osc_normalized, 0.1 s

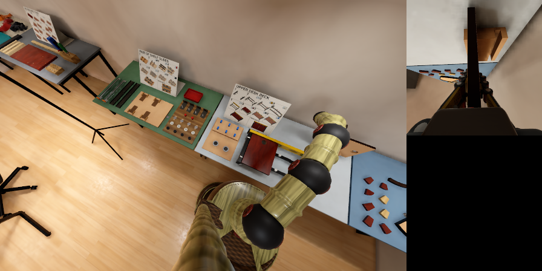R 772 -483 143, 1 -81 -59, 100 1 0, 15. Base. Camera 37 213 1054, 36 18 -92, 44 -90 0

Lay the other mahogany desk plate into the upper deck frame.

[0.004, -0.001, 0.062, 0.000, 0.000, 0.000, 1.00, 0.000, 0.000, 0.000]
